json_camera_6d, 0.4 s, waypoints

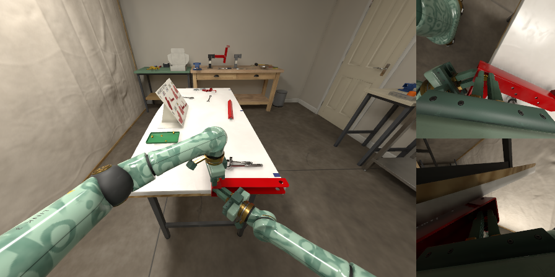R 35 204 570, -73 -40 56, -68 43 -59, 10. L 22 171 553, 1 82 58, -23 -56 80, 10. Base. Head 0 35. Camera 531, 0 -82 -57
{"right": {"position": [0.035, 0.204, 0.570], "rotation": [0.006, 0.807, 0.590, -0.685, 0.433, -0.586], "gripper": 0.010}, "left": {"position": [0.022, 0.171, 0.553], "rotation": [-0.972, 0.143, -0.184, -0.233, -0.559, 0.795], "gripper": 0.010}, "base": [0.000, 0.000, 0.000], "head": [0.001, 0.612]}

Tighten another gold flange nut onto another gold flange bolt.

{"right": {"position": [0.035, 0.203, 0.570], "rotation": [0.004, 0.806, 0.591, -0.686, 0.433, -0.585], "gripper": 0.000}, "left": {"position": [0.022, 0.171, 0.554], "rotation": [-0.999, -0.018, 0.038, 0.041, -0.575, 0.817], "gripper": 0.025}, "base": [0.000, 0.000, 0.000], "head": [0.001, 0.612]}
